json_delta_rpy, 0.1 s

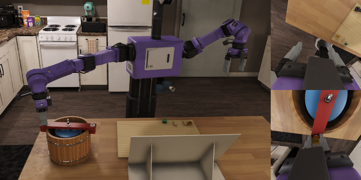R 457 -695 1058, 0 2 -100, 100 5 0, 27. L 480 325 1220, 0 0 -100, 0 -100 0, 94. Base. Camera 1562 -665 1695, -85 32 -41, 34 94 3

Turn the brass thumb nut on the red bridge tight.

{"right": {"position": {"x": 1.6, "y": 1.0, "z": 0.0}, "rotation": {"roll": 0.0, "pitch": 0.0, "yaw": -12.0}, "grip": 0.22}}
